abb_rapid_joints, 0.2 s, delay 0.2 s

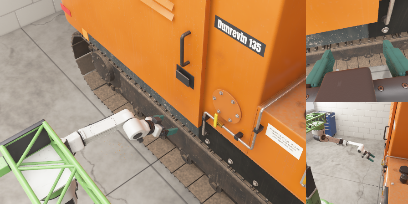R joints 15 58 87 83 -45 -30 -16, 553 -630 1041, 0 -86 -51, -100 0 0, 94. Torso joints 591. Camera -338 77 2418, 56 -39 -73, -62 -78 -5
MoveAbsJ [14.8,58.4,87.4,83.2,-45.1,-30.5,-15.6], vmax, fine, tool0;
g_MoveTo 93.6;
Set_torso [590.9];

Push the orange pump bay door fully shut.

Stop;
